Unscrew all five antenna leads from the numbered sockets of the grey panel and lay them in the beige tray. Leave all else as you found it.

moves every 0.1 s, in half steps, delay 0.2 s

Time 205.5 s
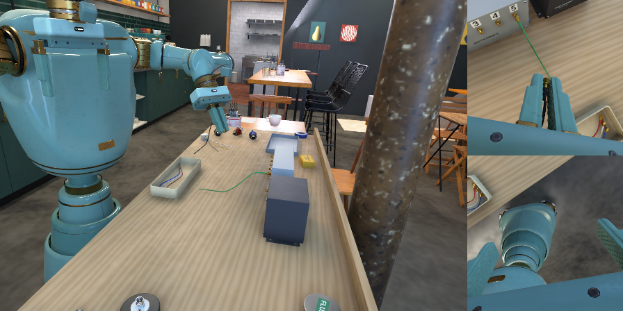C520 R424525399501600500450501414110e364486363 L495557454536582456420503440008e491516548

L408506464504558509500
L416506463502552511500
L428506466502542511500
L439506470502534511500
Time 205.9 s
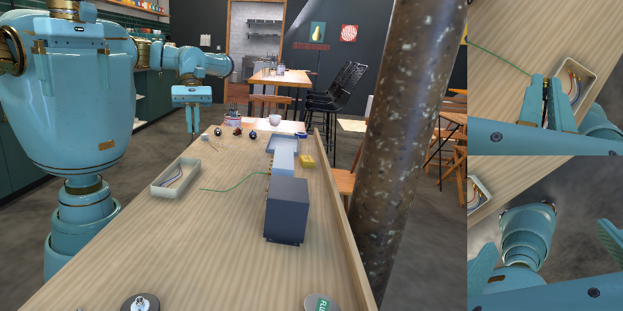C520 R424525399501600500450501414110e364486363 L474557448509586450401501484008e491518544

L457504481500522508500
L474502488499514504500
L489500496500506502500
hold
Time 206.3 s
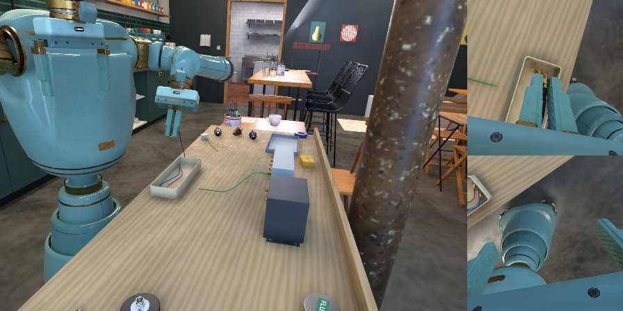C520 R424525399501600500450501414110e364486363 L461559442490587451401494510008e490521536

hold
hold
hold
hold
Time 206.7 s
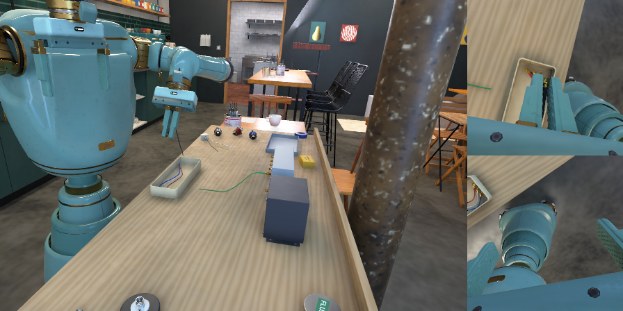C520 R424525399501600500450501414110e364486363 L460559441488586451401493512008e490521535

hold
hold
hold
hold
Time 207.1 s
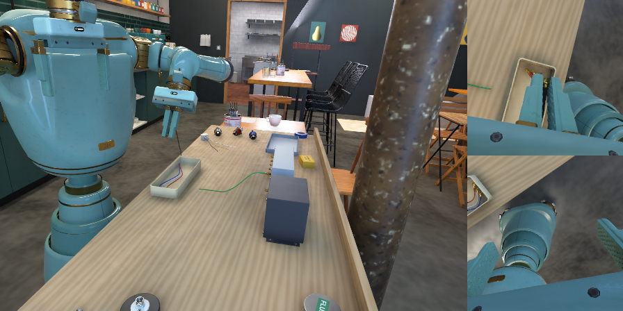C520 R424525399501600500450501414110e364486363 L460559441488586451401493512008e490521535

hold
hold
hold
hold
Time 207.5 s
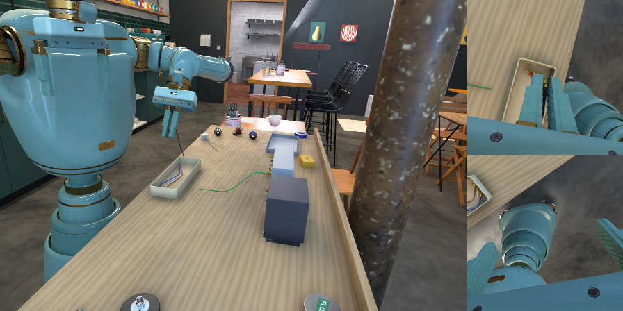C520 R424525399501600500450501414110e364486363 L460559441488586451401493512008e490521535

L499508496
L502520492
L503540488
L503556484
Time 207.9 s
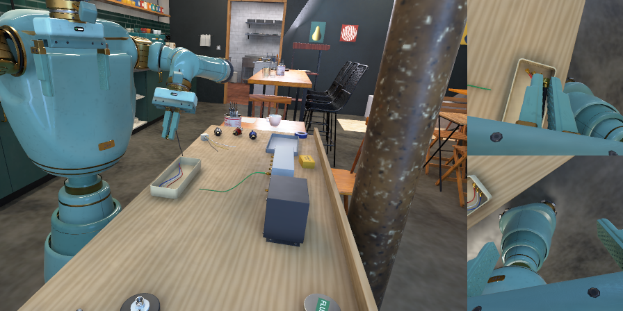C520 R424525399501600500450501414110e364486363 L460560441488586451401493512008e490521535

L501566484
L499564487498498500500
L494564490496492499500
L491560494495484497500
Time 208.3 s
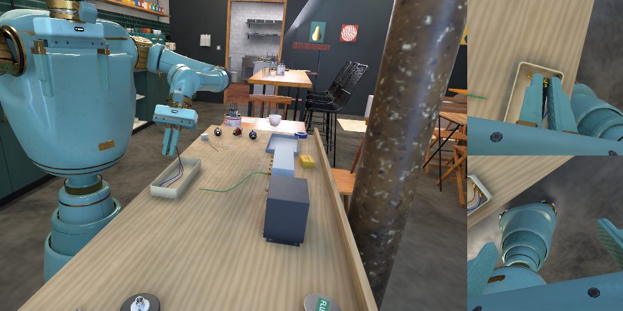C520 R424525399501600500450501414110e364486363 L460573437488587451401493512008e488529533

L486558497491478496500
L486554499489474496500
L490548500489472494500
L494540499489474494500
